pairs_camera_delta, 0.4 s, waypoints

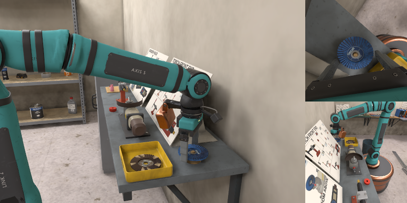R 123 158 821, 0 95 31, -43 28 -86, 110. Camera 445, 0 -95 -31

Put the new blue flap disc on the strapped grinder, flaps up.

position x=+0 y=+0 z=+0 grip=-44
